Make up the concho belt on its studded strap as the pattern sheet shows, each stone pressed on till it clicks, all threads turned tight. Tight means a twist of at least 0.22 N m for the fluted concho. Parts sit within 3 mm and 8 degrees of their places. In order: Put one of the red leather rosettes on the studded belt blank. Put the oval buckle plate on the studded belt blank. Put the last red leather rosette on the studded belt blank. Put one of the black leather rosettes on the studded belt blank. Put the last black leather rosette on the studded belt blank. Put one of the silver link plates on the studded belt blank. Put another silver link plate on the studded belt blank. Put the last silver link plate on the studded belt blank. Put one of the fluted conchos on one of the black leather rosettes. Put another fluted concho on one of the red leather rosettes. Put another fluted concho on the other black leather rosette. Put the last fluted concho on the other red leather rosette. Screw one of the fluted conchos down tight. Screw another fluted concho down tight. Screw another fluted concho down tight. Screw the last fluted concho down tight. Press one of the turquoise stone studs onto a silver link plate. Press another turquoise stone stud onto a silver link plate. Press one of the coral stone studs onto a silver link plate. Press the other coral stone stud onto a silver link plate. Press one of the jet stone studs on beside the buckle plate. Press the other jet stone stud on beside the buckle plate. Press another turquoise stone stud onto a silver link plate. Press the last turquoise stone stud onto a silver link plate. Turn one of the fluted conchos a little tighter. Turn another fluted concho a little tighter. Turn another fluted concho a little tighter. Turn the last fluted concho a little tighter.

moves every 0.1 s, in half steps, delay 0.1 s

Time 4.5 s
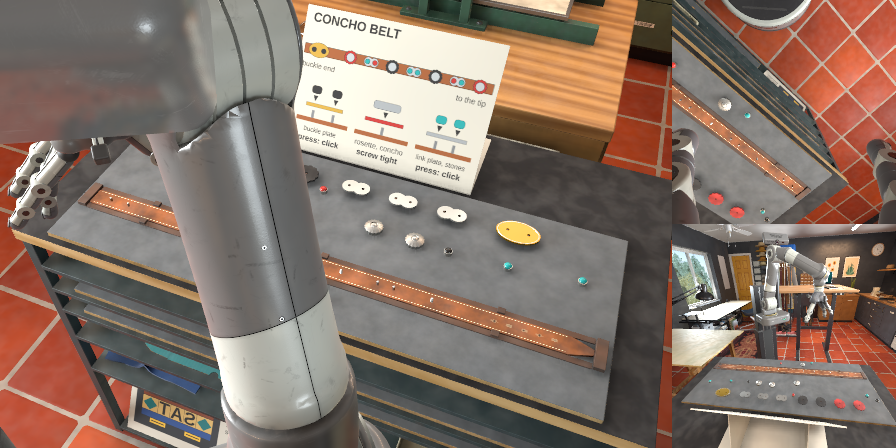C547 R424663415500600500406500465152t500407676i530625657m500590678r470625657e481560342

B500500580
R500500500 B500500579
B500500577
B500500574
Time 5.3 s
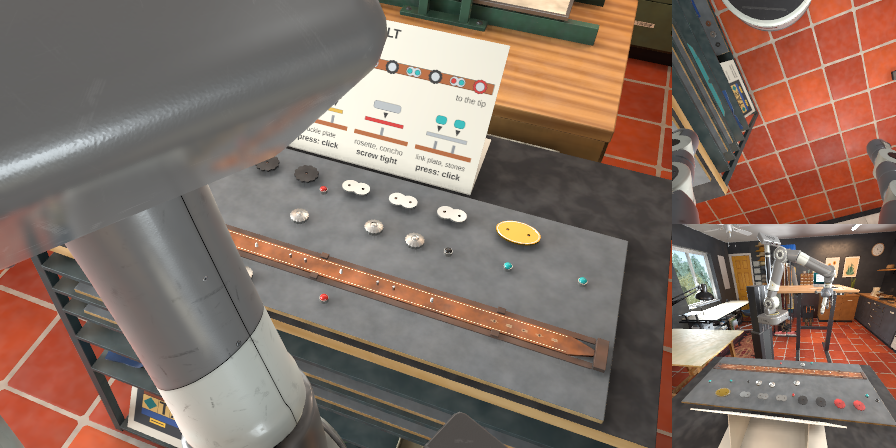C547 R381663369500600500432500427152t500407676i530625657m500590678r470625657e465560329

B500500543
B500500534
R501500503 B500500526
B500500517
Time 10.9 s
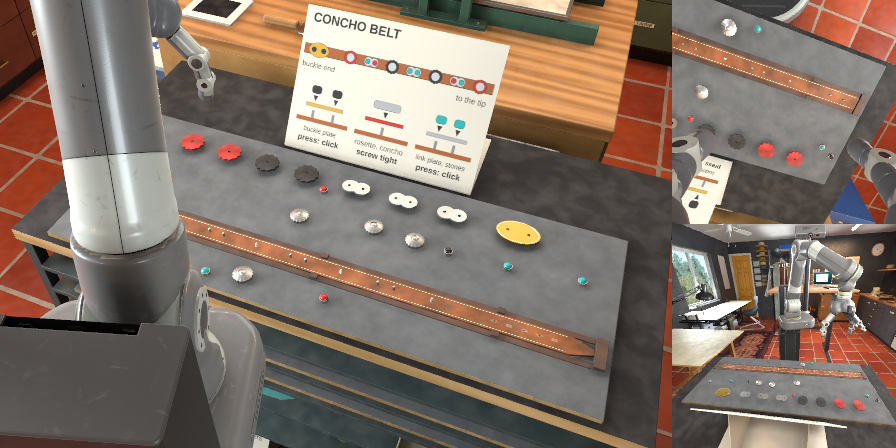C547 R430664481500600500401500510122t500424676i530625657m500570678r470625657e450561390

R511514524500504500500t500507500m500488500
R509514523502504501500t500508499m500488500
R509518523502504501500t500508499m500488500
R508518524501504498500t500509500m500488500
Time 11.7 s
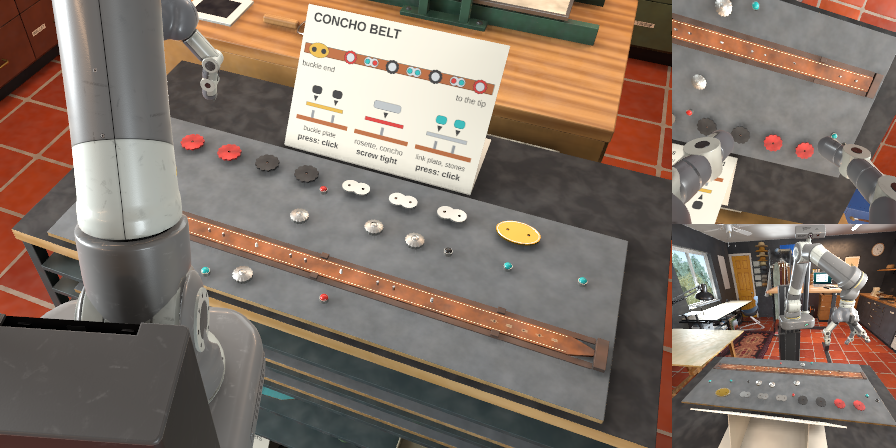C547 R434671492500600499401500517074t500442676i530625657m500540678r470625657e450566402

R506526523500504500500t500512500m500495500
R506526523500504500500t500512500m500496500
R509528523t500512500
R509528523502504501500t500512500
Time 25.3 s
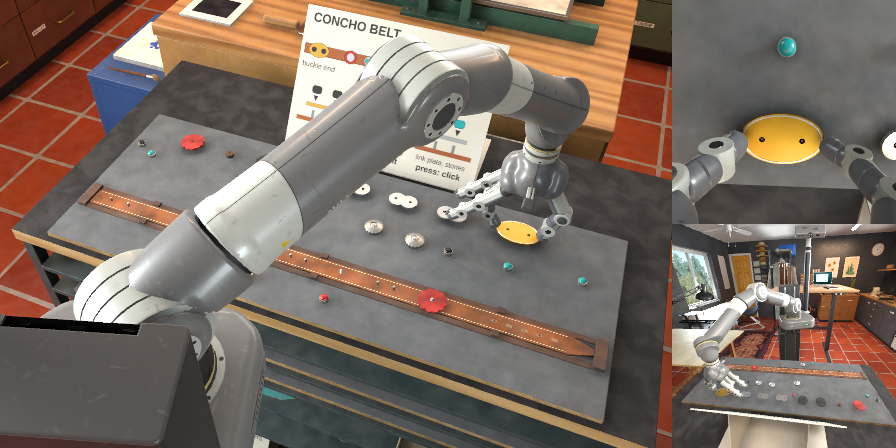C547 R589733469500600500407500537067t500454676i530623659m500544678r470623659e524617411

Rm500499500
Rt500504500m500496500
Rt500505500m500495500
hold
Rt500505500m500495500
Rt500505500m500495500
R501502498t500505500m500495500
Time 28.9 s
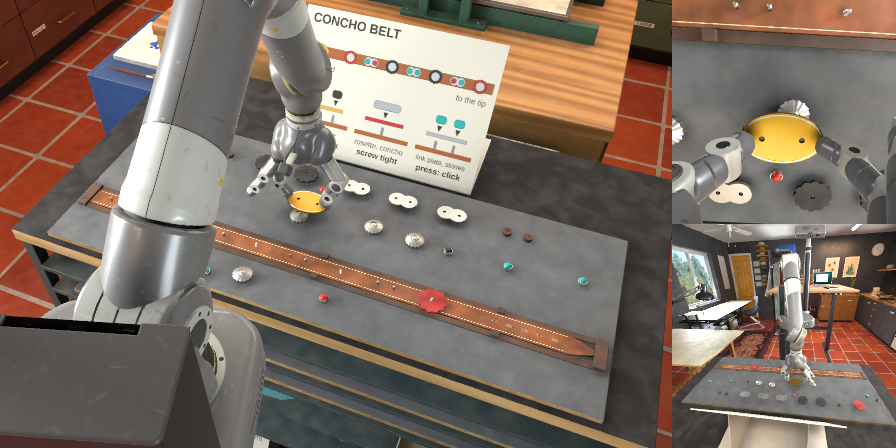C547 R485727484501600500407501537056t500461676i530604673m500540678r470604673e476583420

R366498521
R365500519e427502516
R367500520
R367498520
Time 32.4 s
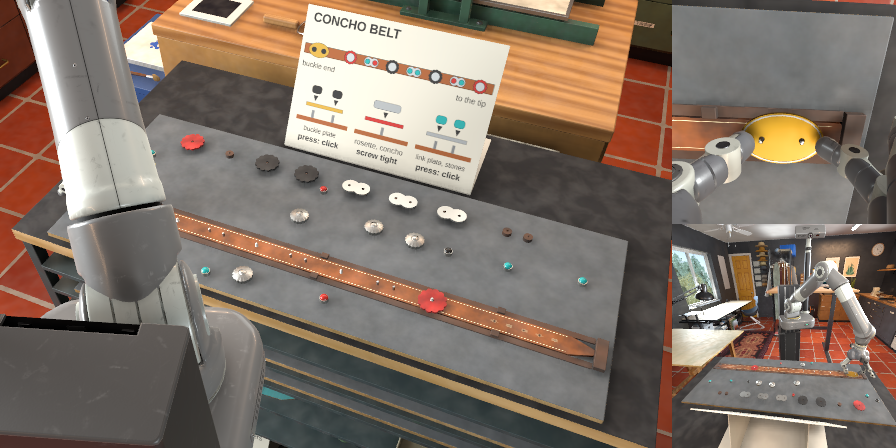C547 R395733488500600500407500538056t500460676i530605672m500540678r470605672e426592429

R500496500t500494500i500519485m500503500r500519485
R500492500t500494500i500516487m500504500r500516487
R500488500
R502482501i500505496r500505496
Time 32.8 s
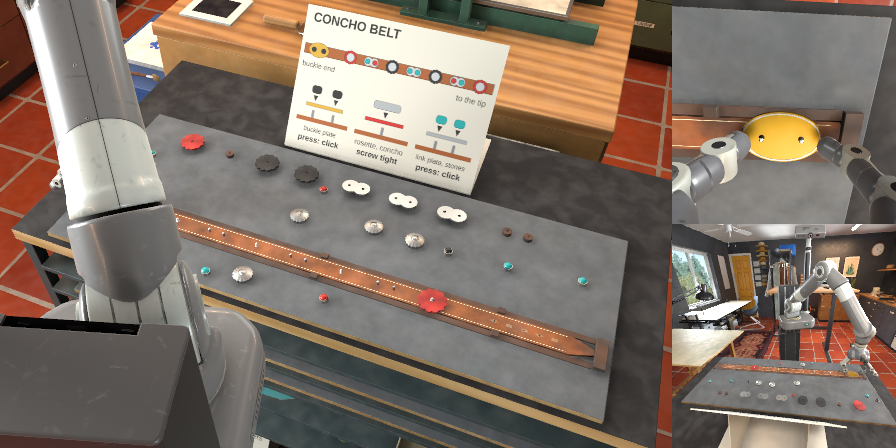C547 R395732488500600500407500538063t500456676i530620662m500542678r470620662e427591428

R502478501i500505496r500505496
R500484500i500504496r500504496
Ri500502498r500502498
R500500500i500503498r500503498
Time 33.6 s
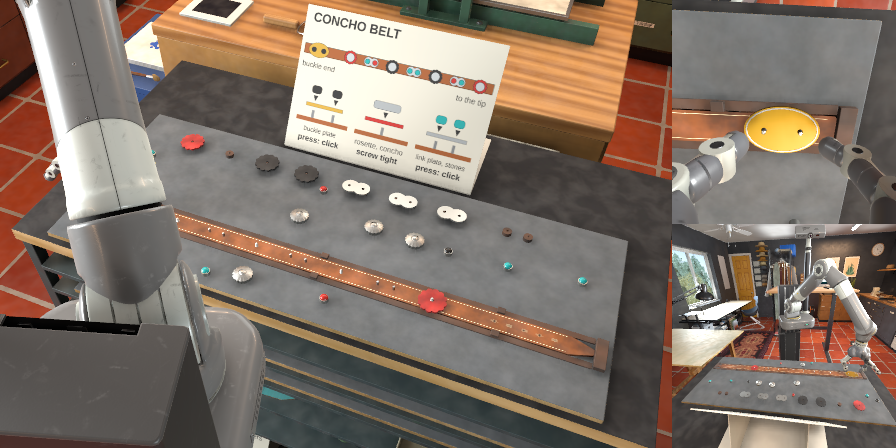C547 R395728489500600500407500537062t500456676i530625657m500542678r470625656e427589427

R533476548t500503500m500498500
R543474565t500504499i500497503m500495499r500497503
R556484585t500503500i500499500m500496500r500499500
R566496599t500505500
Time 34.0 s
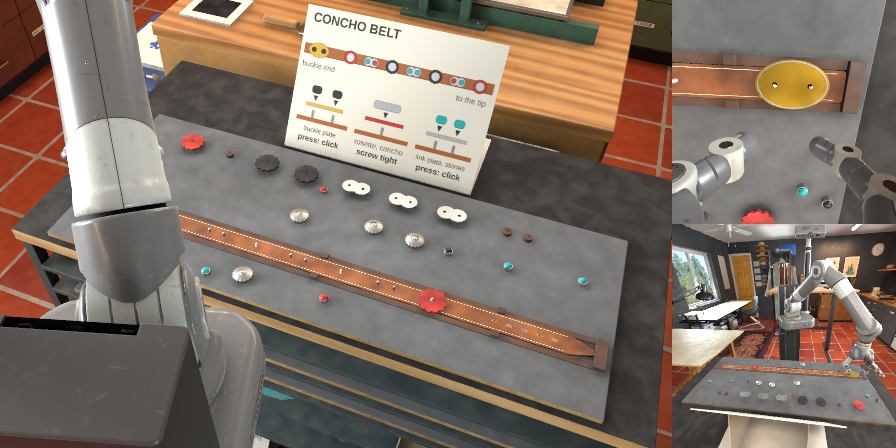C547 R403723501500600500407500537045t500464675i530624657m500533678r470624657e432590429

R572502605t500501500i500501499m500501500r500501499
R568502603500500500500t500503500i500502498m500495499r500502498
R560508590t500502500i500504496m500499500r500504496
R550518574i500503497m500496500r500503497
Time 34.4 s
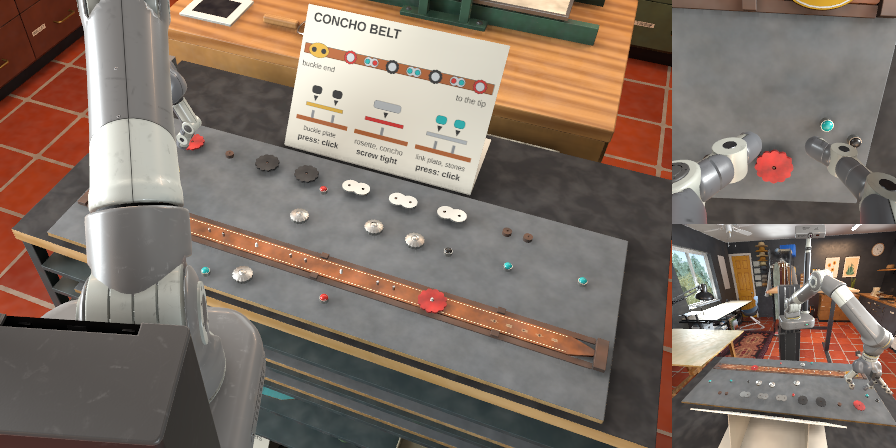C547 R418723523500600499407500537038t500468676i530621661m500529677r470621661e438603440

R537520553t500499500i500504496m500501500r500504496
R522514536t500500501i500505496m500501500r500505496
R509506518
Rt500501500
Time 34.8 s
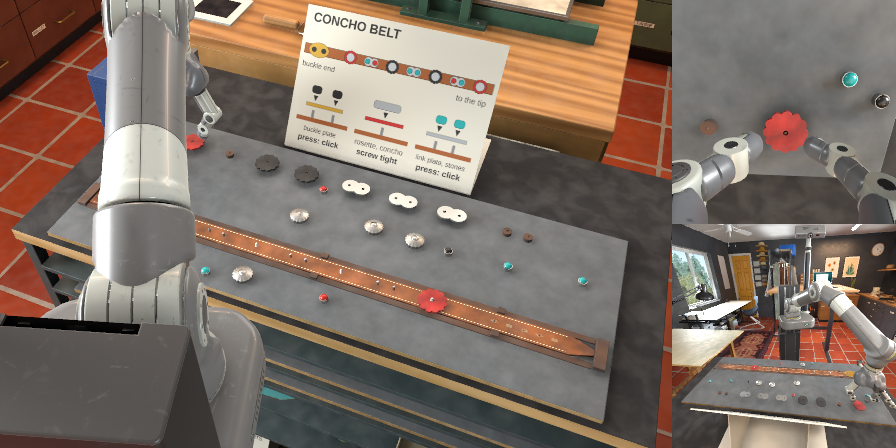C547 R425727534500600499407500537037t500468676i530621661m500529678r470621661e442615446

Ri500504496r500504496
Ri500503497r500503497
R500502500
R497512501
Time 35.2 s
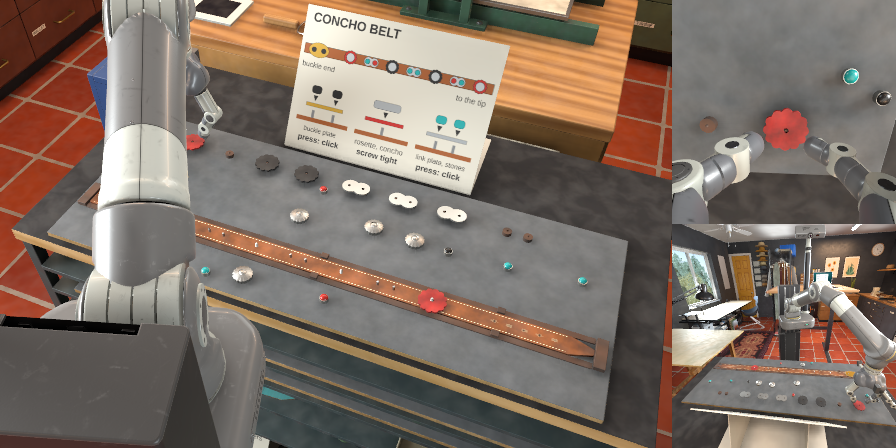C547 R425727534500600500407500537036t500469676i530622659m500529678r470622659e442616446

R494520501
R494524501500498500500
R496520502
R499516502
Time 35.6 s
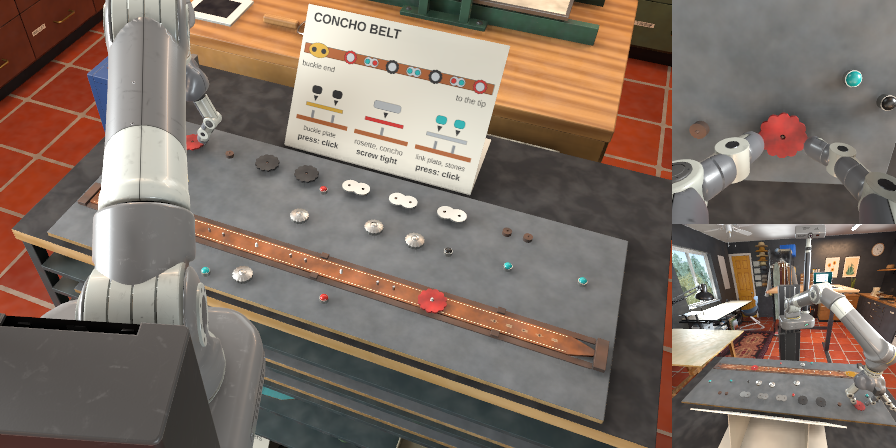C547 R424731534500600500407500537036t500469676i530622659m500529678r470622659e441618447

R500510500
hold
R501502498
hold
Rm500500501
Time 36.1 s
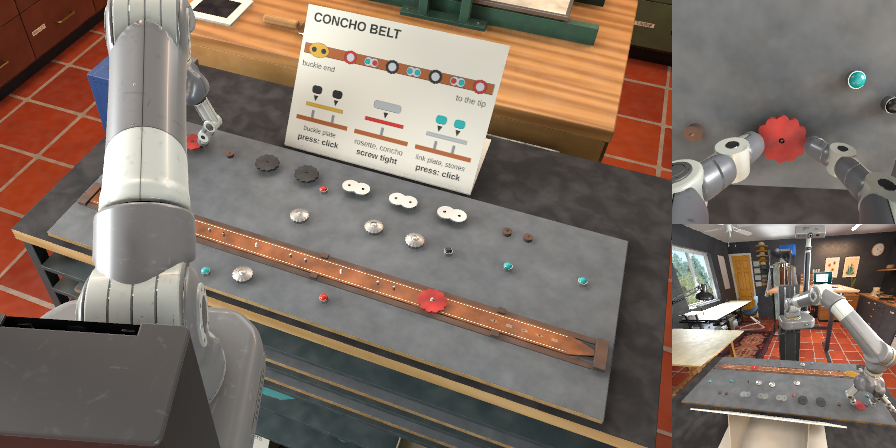C547 R424733535500600500407500537036t500469676i530622659m500529678r470622659e441620448

Rt500503500i500502498m500501500r500502498
Rt500504500
R500502500t500504500
Rt500504500r500503497
Rt500505500
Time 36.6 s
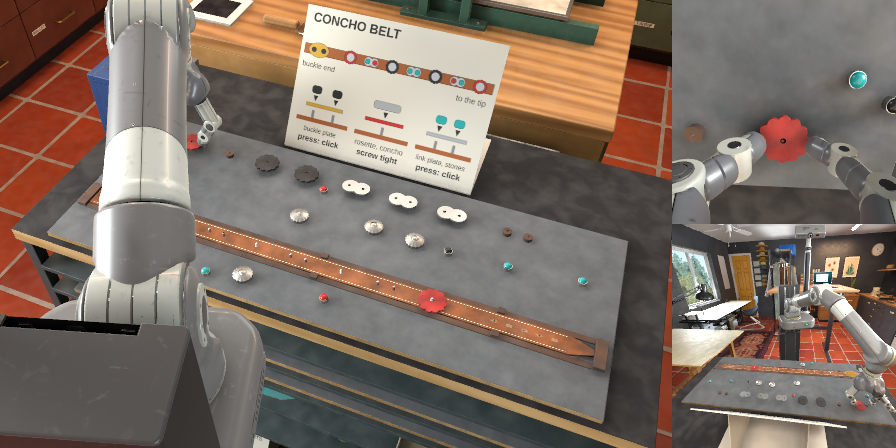C547 R424733535500600500407500537036t500472676i530621660m500531678r470621660e441620448

hold
Rt500504500m500501500
Rt500504500
Rt500504500
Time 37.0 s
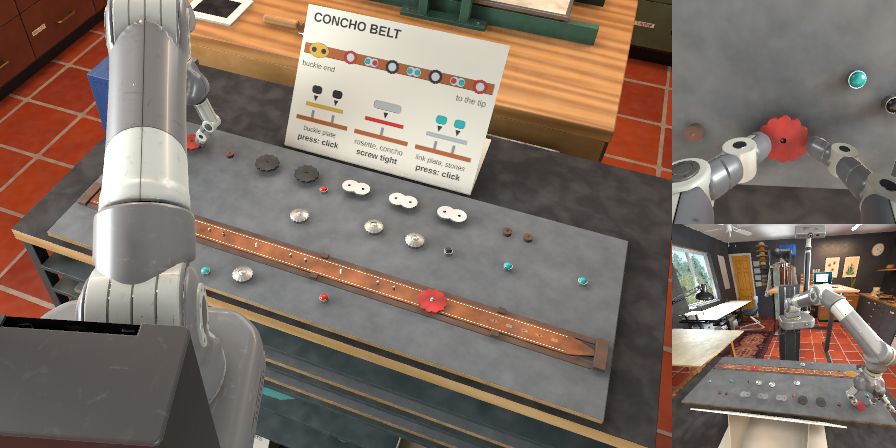C547 R424733535500600500407500537031t500476676i530621660m500531678r470621661e441620448

Rt500501500m500498500
Rt500503499i500500499m500493499r500501499
Ri500497503r500497502
Rt500505498i500495504m500492498r500496504
R498502499i500495503m500494498r500495503
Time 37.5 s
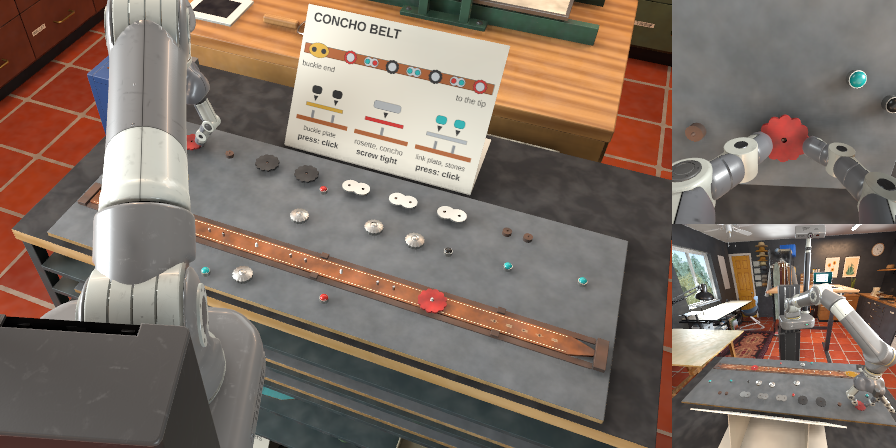C547 R424733535500600500407500537027t500477676i530618663m500528677r470616664e441620448

R498498499i500494504r500496503
R498492499i500492505r500492505
R500486500i500492505r500492505
R500482500i500492505
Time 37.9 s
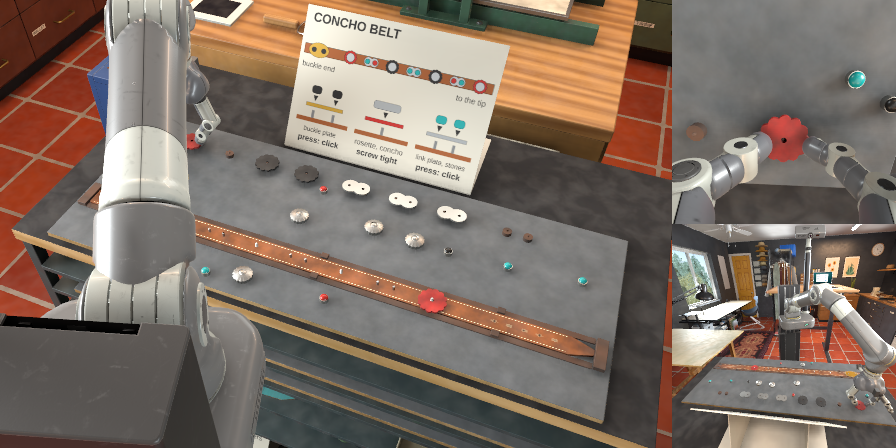C547 R424732534500600500407500537027t500477676i530609669m500528677r470609669e441619448

R501482498i500492505r500494504
R502484487i500492504r500493504
R503488471r500495503
R505490446
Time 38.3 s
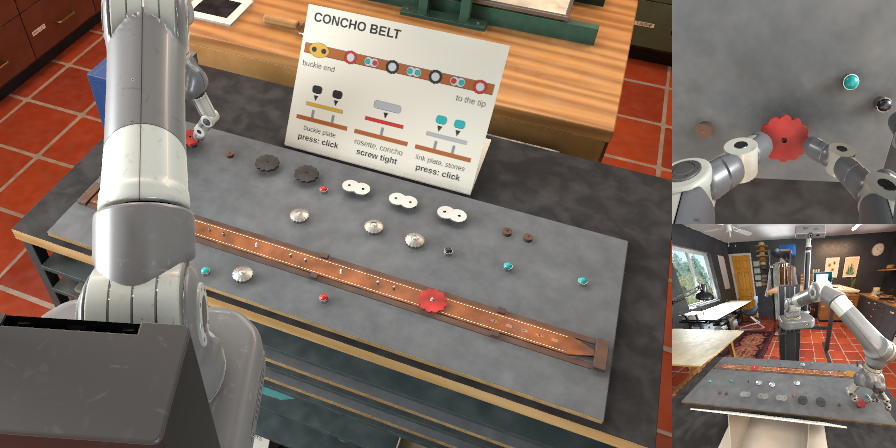C547 R424728533500600500407500537027t500477676i530599674m500528677r470601674e441615446

R507492428i500496502r500499500e503428463
R510494406e503422456
R509498388
R511498382r500497501
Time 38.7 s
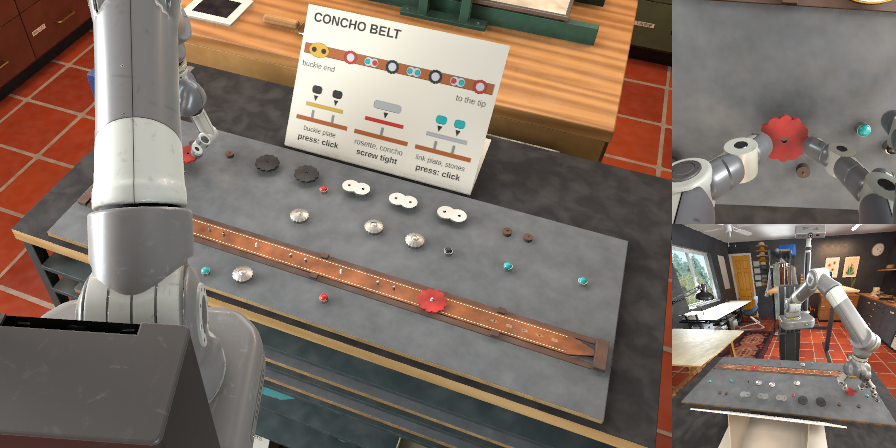C547 R426727515500600501407500537027t500477676i530595676m500528677r470599675e443600439

R511498385
R509500400r500496501
R507502418
R504502440
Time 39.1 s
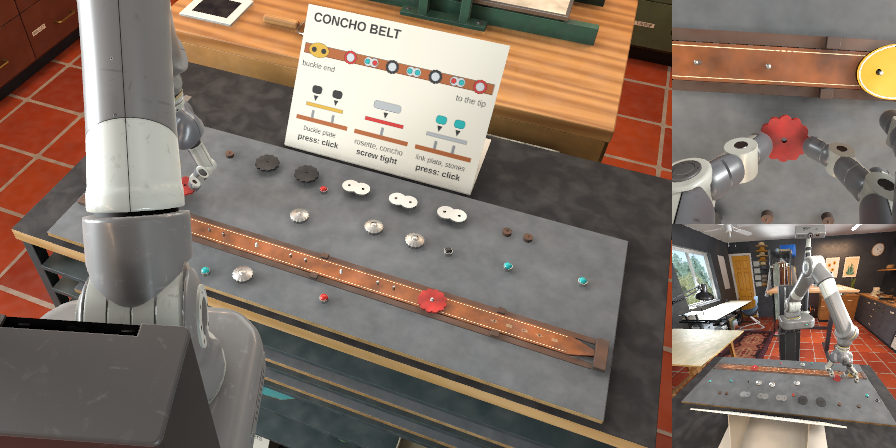C547 R428727491500600501407500537027t500477676i530595677m500528677r470595676e444586427

R503502459
R502500479
R501500496
hold
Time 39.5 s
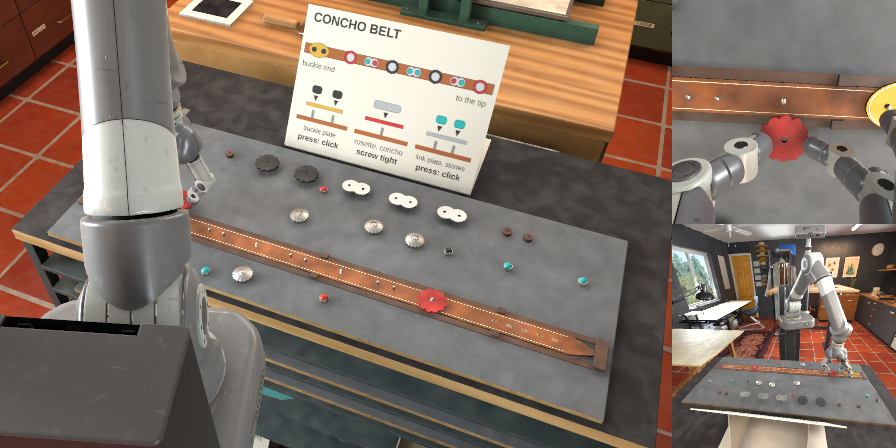C547 R429727484500600500407500537027t500477676i530594677m500528677r470594676e445581423

hold
R497502486
R492506473
R489508466
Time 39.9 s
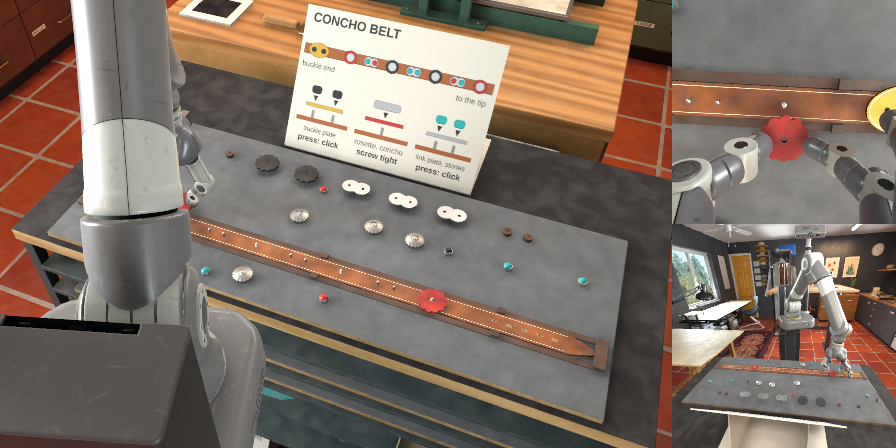C547 R428727482500600500407500537027t500477676i530594677m500528677r470594676e445581423

R489508469
R493508478
R498508489
R499512494
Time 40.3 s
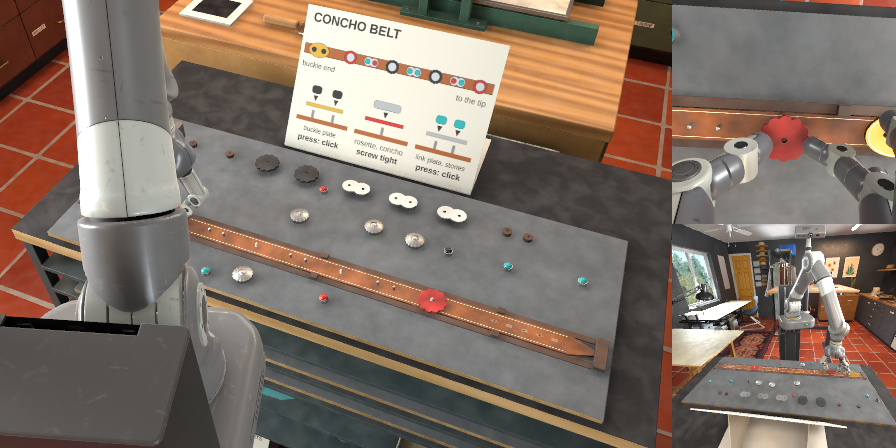C547 R426729476500600500407500537027t500477676i530594677m500528677r470594676e443580421

R498514499
R500516500
R500518500
R500512500
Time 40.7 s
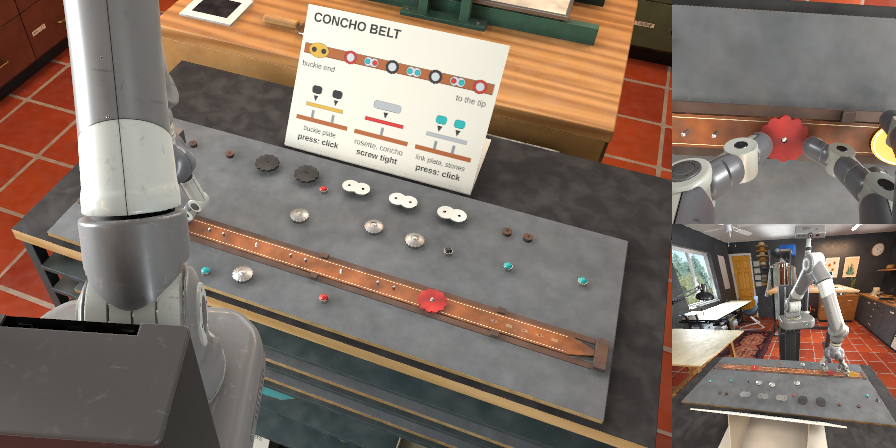C547 R426733476500600500407500537027t500477676i530594677m500528677r470594676e443581423

hold
hold
Rt500504499i500503498m500494499r500503499
R500500500t500499500i500514492m500497500r500512494
Rt500494500i500521488m500500501r500522488
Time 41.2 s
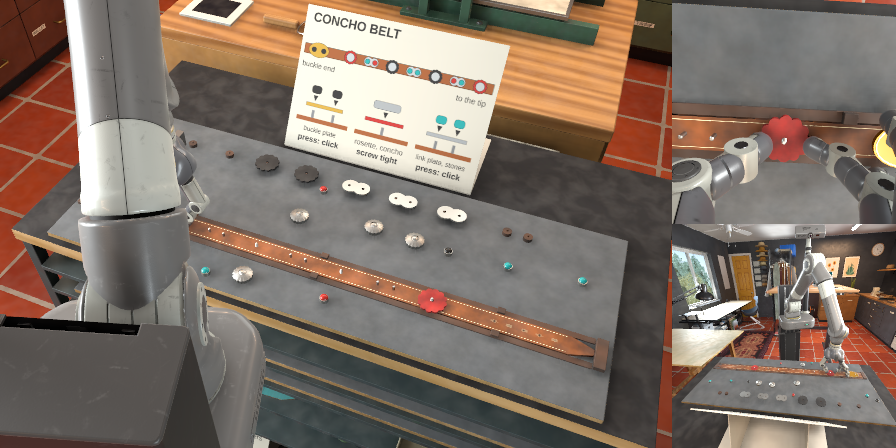C547 R426733476500600500407500537027t500477675i530595676m500528677r470595676e442582424

R500498500t500492501i500522486m500501501r500521487
R500492500t500491501i500517487r500516489
R500488500t500494500i500510491r500511491
R500480500t500498500
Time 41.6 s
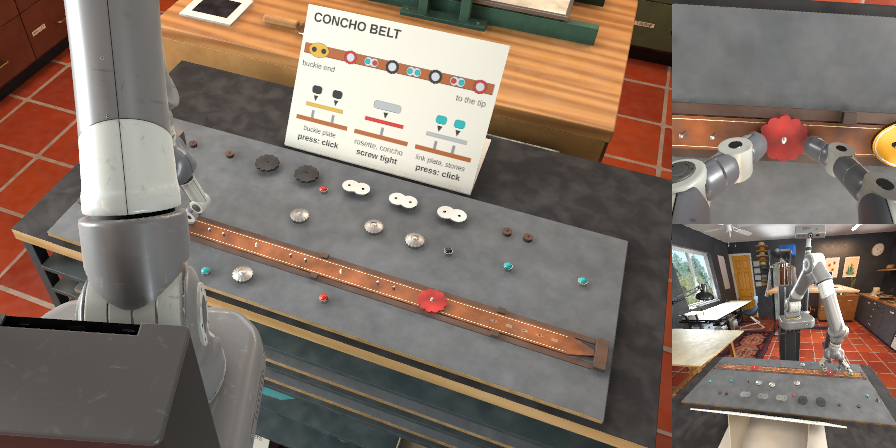C547 R426733476500600500407500537034t500471676i530619662m500528678r470618662e443582423

R503474502
R514474512i500501500
R527476525
R542476542
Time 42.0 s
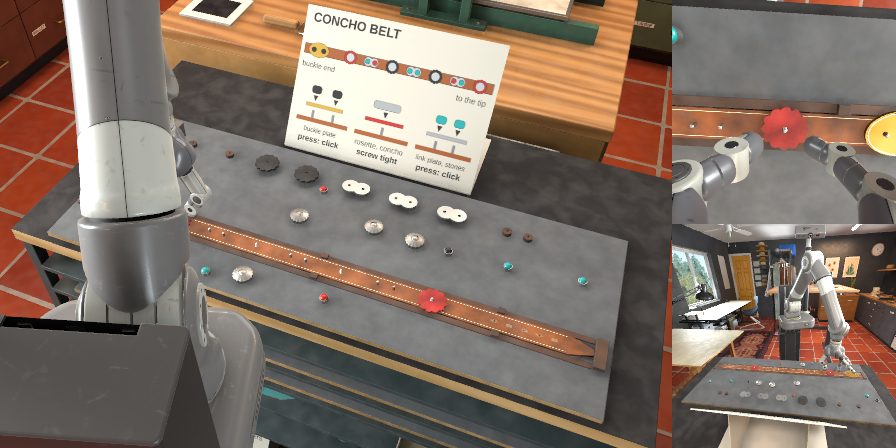C547 R427728477500600500407500537037t500468676i530625656m500529678r470623659e444579420

R557476559
R576486577
R590496589
R596502595
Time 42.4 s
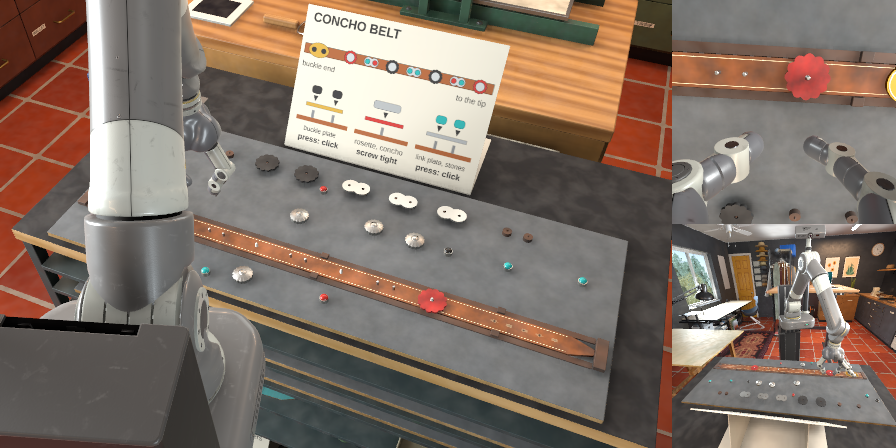C547 R439723490500600500407500537036t500469676i530625657m500529678r470623659e451582424

R592502592
R579508579
R565516565
R547520548
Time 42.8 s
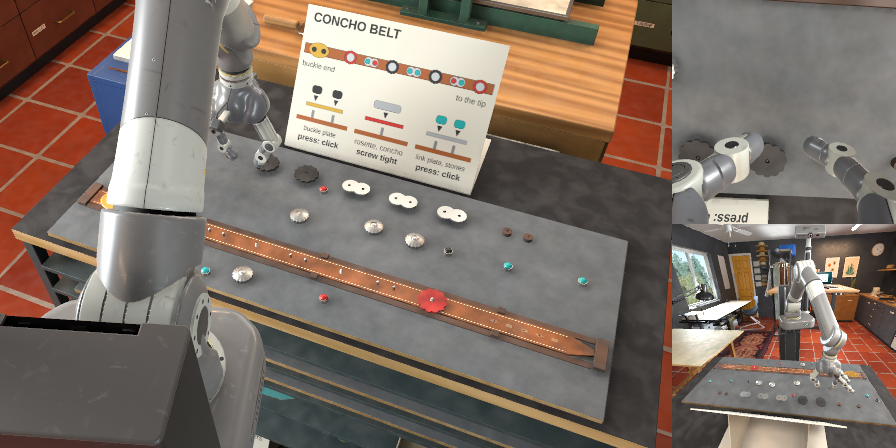C547 R459724509500600499407500537036t500469676i530624657m500529678r470623659e461593433

R531516533
R516508516
hold
hold
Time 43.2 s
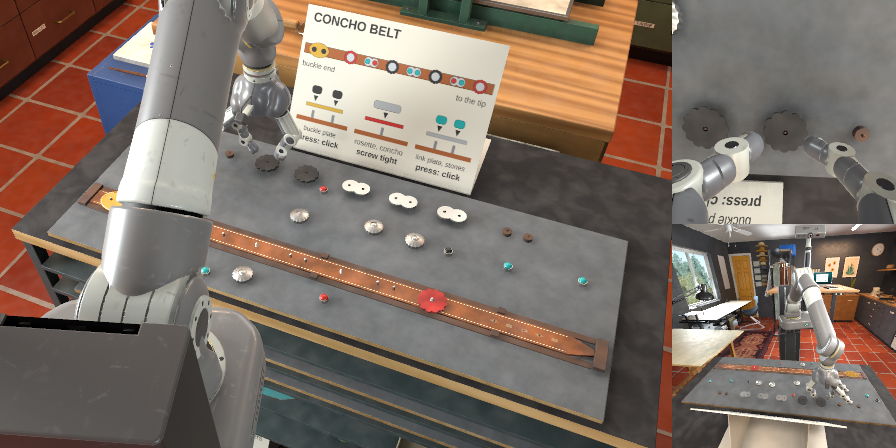C547 R467727517500600499407500537036t500469676i530624657m500529678r470623659e464600438

hold
R498510503
R495522504
R495524504
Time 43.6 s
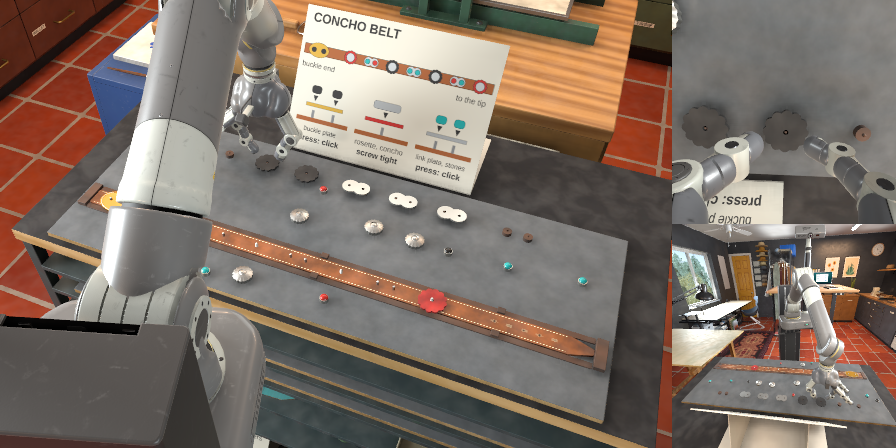C547 R467728517500600500407500537036t500469676i530624657m500529678r470623659e464600438

R498520503
R499514502
R500510500
R500504500
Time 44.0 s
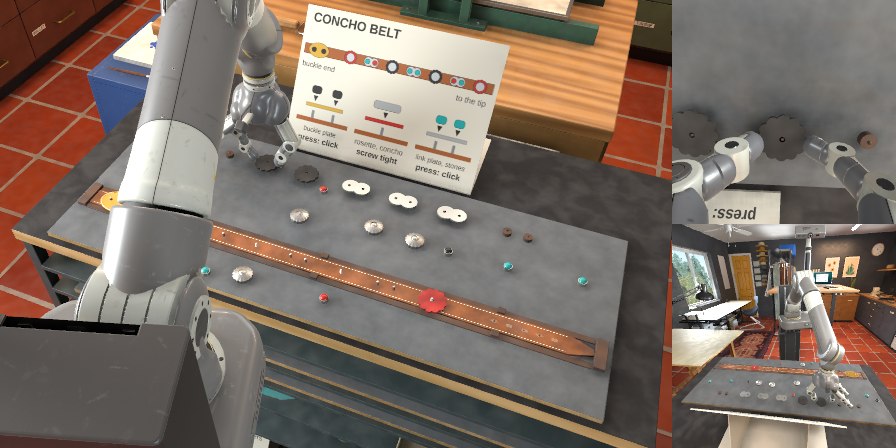C547 R466732518500600500407500537036t500469676i530624657m500529678r470623659e464603440

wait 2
Rt500505500
hold
Rt500505500m500499500
Rt500505500m500499500
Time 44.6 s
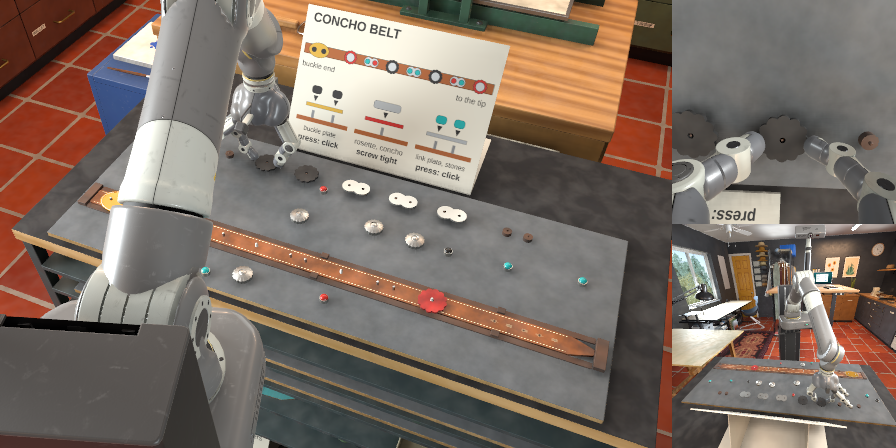C547 R466733518500600500407500537035t500471676i530624657m500529678r470623659e464603440

Rt500505500
Rt500505500
Rt500505500
Rt500505500
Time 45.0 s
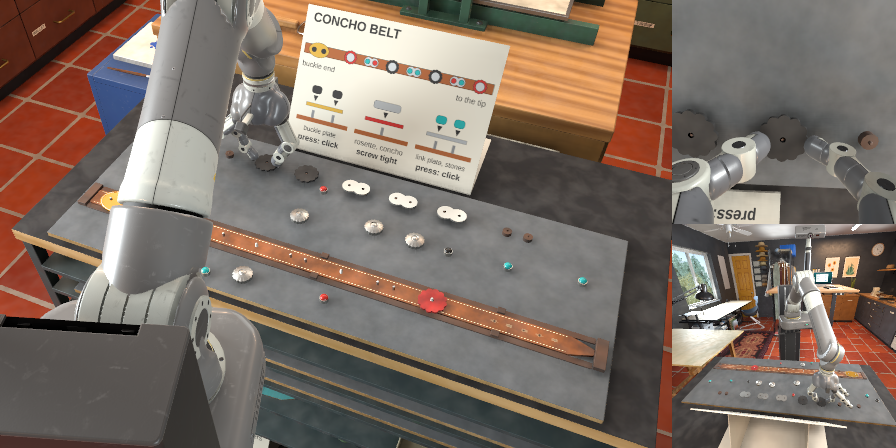C547 R466732518500600500407500537030t500476676i530624657m500529678r470623659e464603440

Rt500502499m500496499r500502498
Rt500504498i500497502m500491498r500499501
Rt500505498i500492507m500489497r500494505
Rr500491507
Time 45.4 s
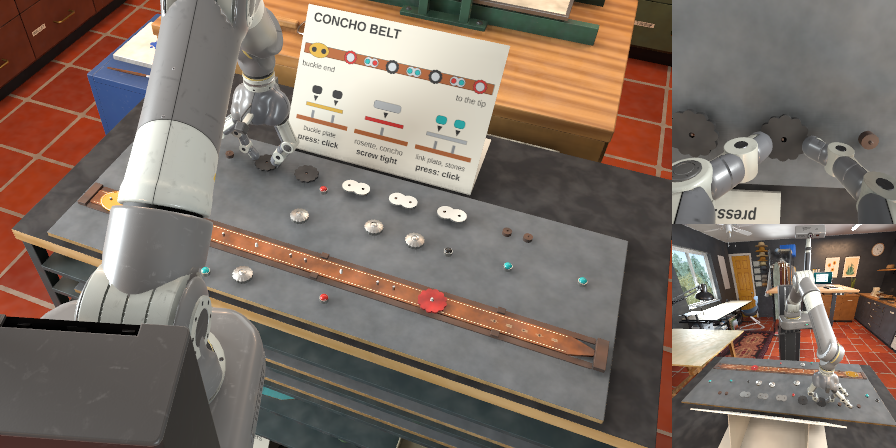C547 R466732518500600500407500537027t500477676i530622659m500527678r470621660e464603440

Ri500492506m500492498r500491507
R498502499i500492506r500492506
R498496499i500492506r500492505
R498490499i500492505r500495503
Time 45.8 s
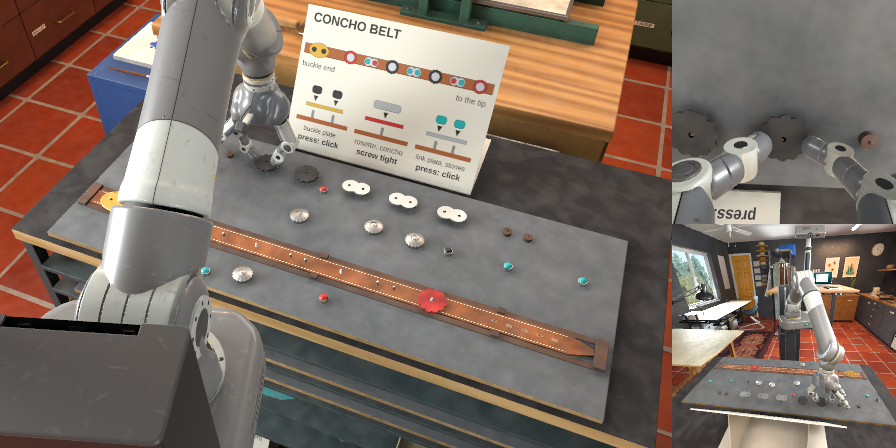C547 R466732518500600500407500537027t500476676i530613667m500527678r470611668e464603440

R500484500i500494504r500496502
R500480500r500495503
R500482493i500496502r500494503
R502488479i500498501r500494503
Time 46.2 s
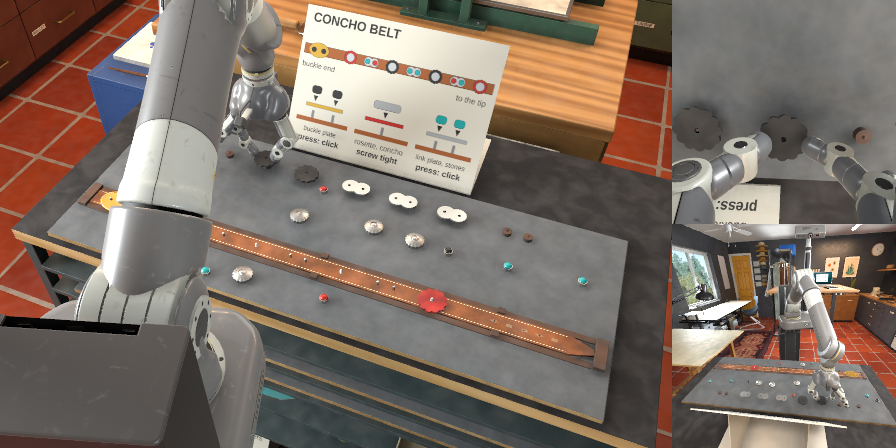C547 R466729518500600500407500537027t500476676i530606671m500527678r470604672e464601439

R503492459i500498501r500496502e496468478
R503492437i500497501r500496502
R502492417
R504496400i500497502r500497501
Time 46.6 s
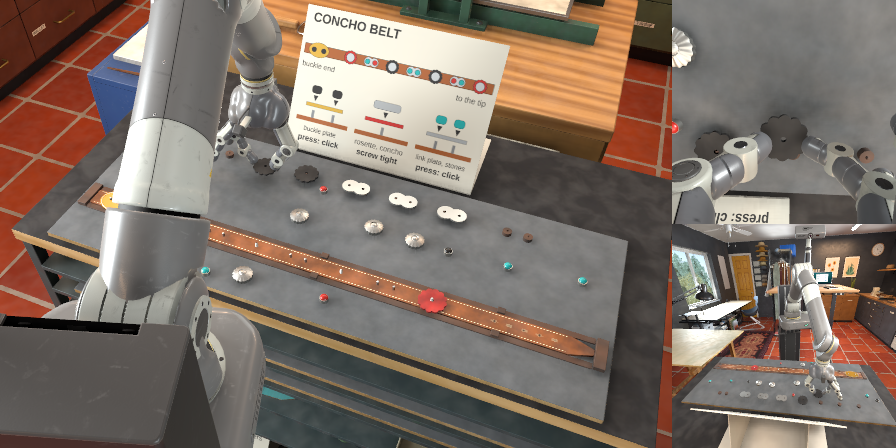C547 R466727507500600500407500537027t500476676i530601674m500527678r470598675e463594434

R505498388i500495502r500498501
R505500384i500496502r500498501
R504500392
R505502410i500498501
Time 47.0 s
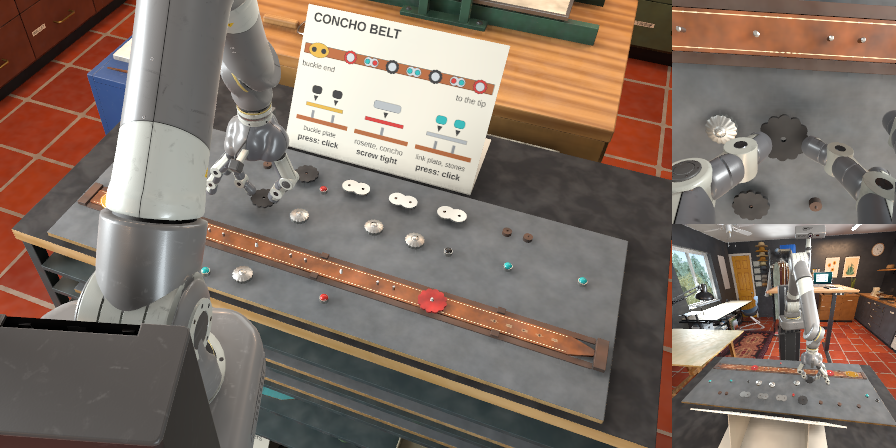C547 R468727483500600501407500537027t500476676i530597676m500527678r470596676e465582422

R504502433
R502500453
R502500472
R501500488
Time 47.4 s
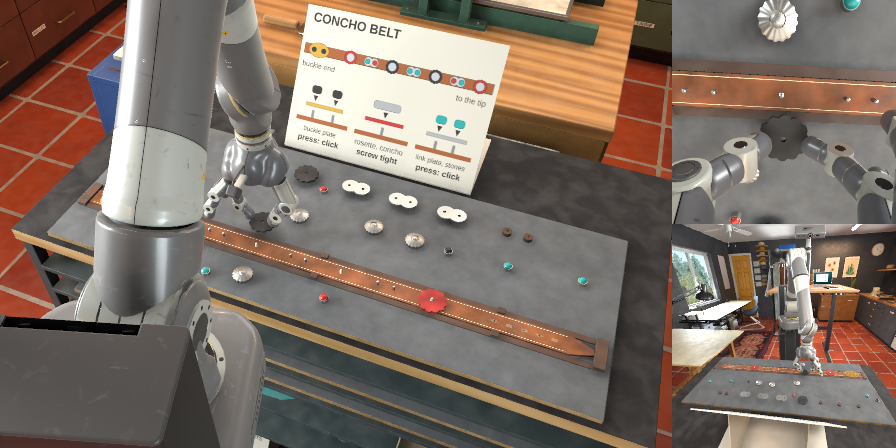C547 R468727469500600501407500537027t500476676i530595676m500527678r470595676e465576415

hold
hold
R496504488
R492506473
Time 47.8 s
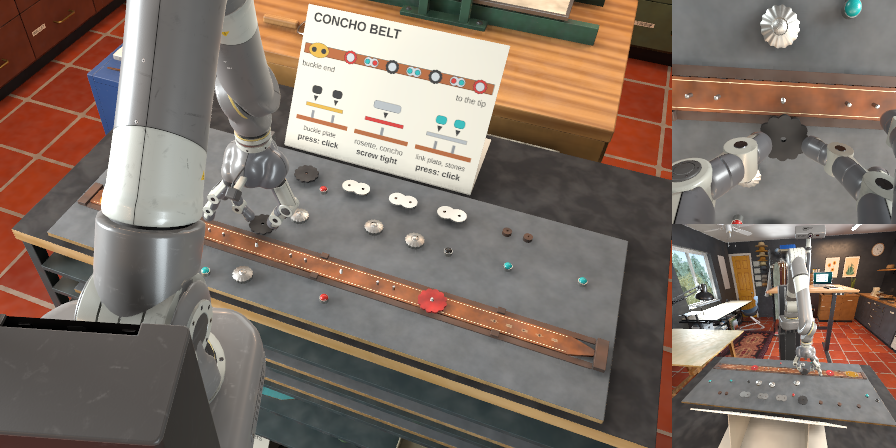C547 R468727468500600500407500537027t500476676i530595676m500527678r470595676e465575414

R488508468
R489508469
R493508478
R495508489
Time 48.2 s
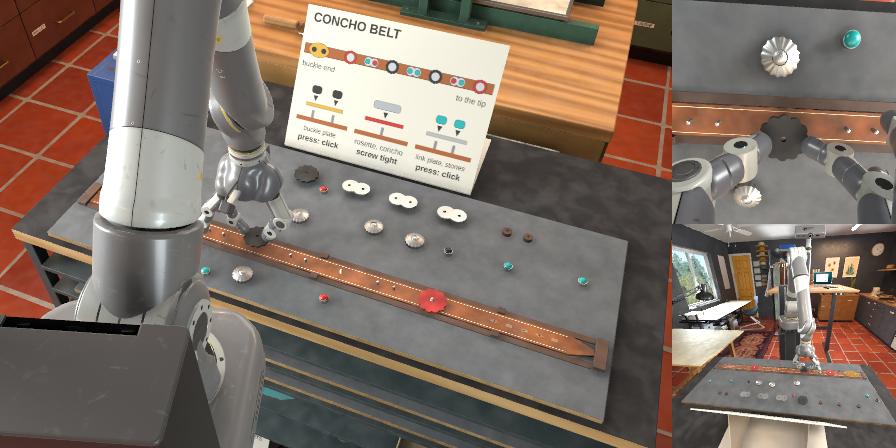C547 R466729462500600500407500537027t500476676i530595677m500527678r470595676e464574413

R498510496
R500514500
R500516500
R500518500
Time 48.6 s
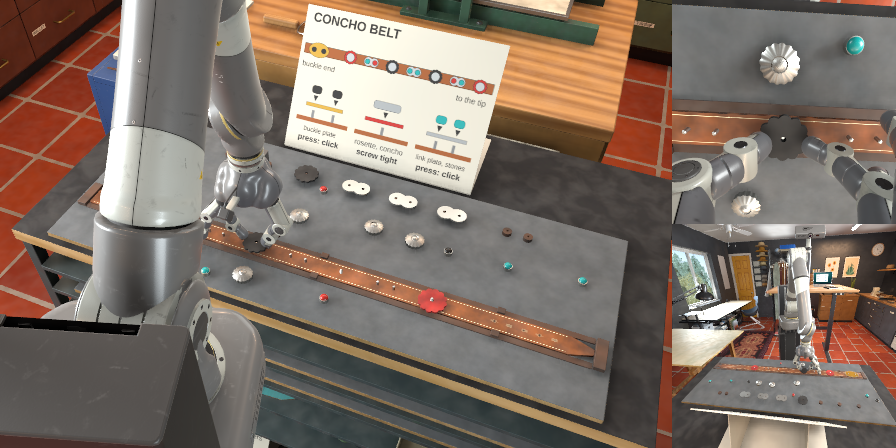C547 R466732461500600500407500537027t500476676i530595677m500527678r470595676e464575414

R500512500
hold
hold
Rt500504498i500502498m500493498r500502499
R500502500t500500499i500514492m500497499r500514492
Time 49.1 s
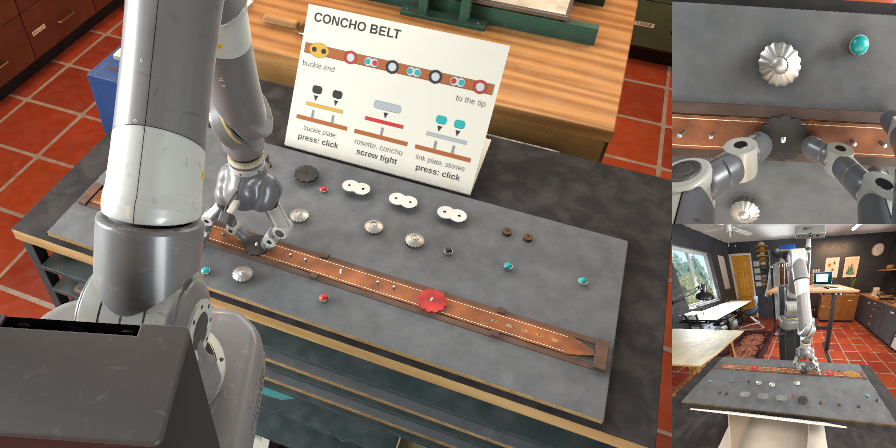C547 R466733461500600500407500537027t500476676i530595677m500527678r470595676e464576416

R500500500t500494500i500520488m500501500r500519489
R500498500t500493500i500522486m500502500r500525483
R500494500t500492501i500518487
R500488500i500511492r500511491
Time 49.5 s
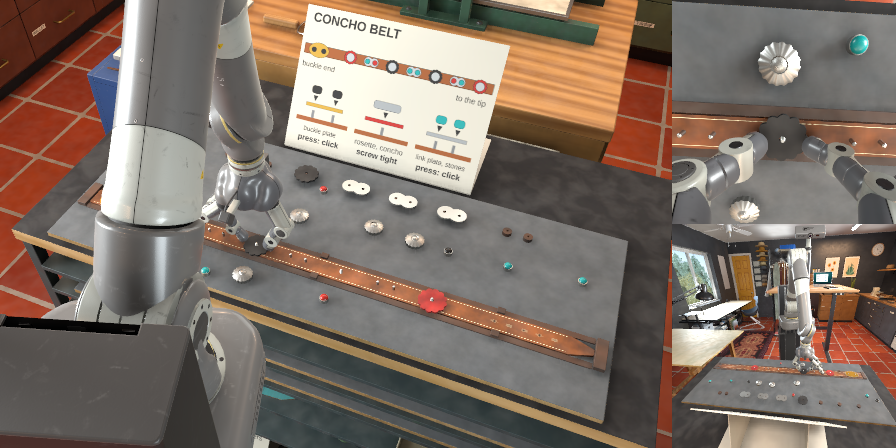C547 R466733461500600500407500537033t500471676i530617663m500528678r470618663e464576416

R500480500t500498500
R502474501i500501499
R507474512
R514478529i500502498
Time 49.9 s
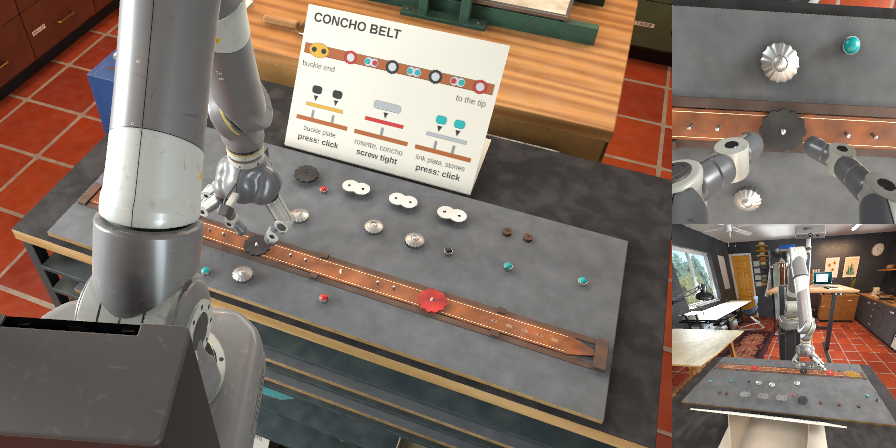C547 R466728461500600500407500537037t500468676i530623659m500529678r470625657e464574412

R523478552
R533476570
R541484590
R548494604
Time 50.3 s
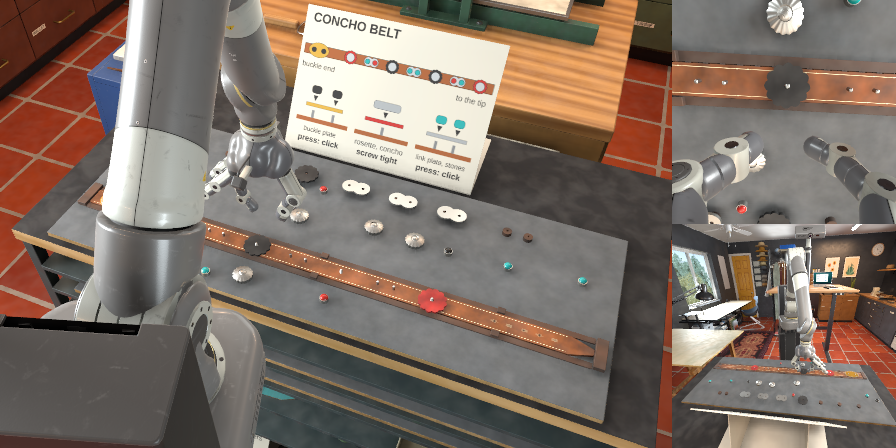C547 R472723474500600500407500537037t500468676i530623659m500529678r470625657e466575413

R551500611
R550504610
R545510595e515556553
R537518578
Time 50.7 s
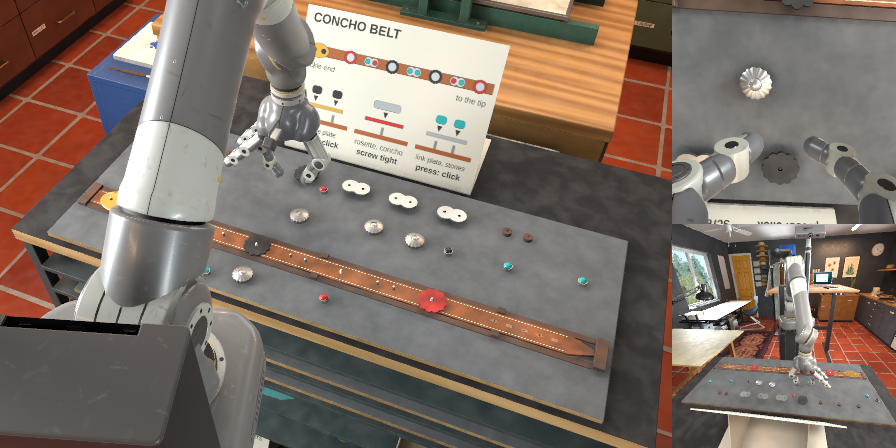C547 R482723498500600499407500537037t500468676i530623659m500529678r470625657e472586425

R525518557
R516514537
R509506518
hold
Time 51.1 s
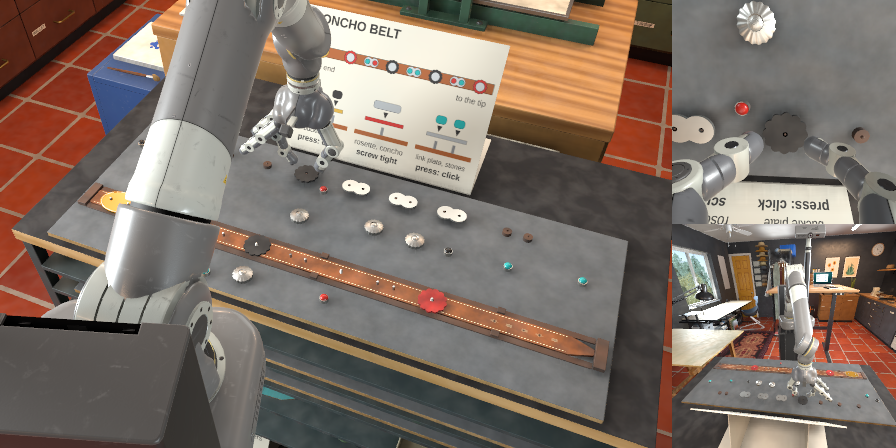C547 R487727509500600499407500537037t500468676i530623659m500529678r470625657e474596433

R500500500
hold
R498502499
R496510502
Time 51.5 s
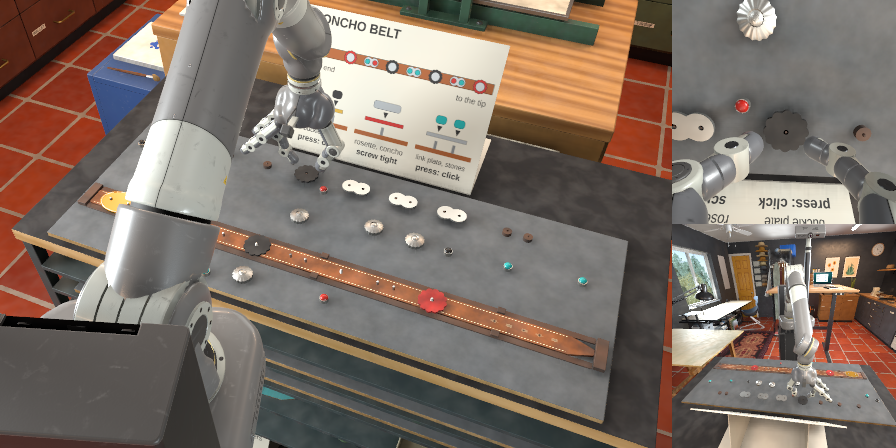C547 R488727509500600500407500537037t500468676i530623659m500529678r470625657e474596433

R495520504
R497524505
R498520503
R500514500
